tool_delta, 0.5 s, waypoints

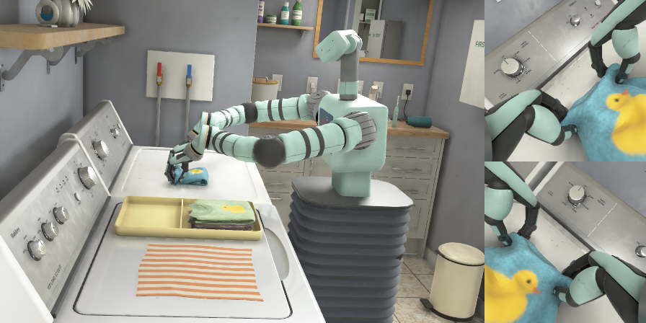R -190 529 1795, 0 98 -19, -98 -3 -19, 8, tips 14 31 103, 17 52 105, 3 51 105. L -180 529 1683, -2 98 20, 100 4 -7, 6, tips 14 -32 103, 17 -51 105, 3 -51 105. Base. Camera 529, 2 26 97, 100 -8 0

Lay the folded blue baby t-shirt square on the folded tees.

R502500491500500500492t500513495i500491497m500495498 L501501492500500500494t500489496i500510497m500504498 B500500500
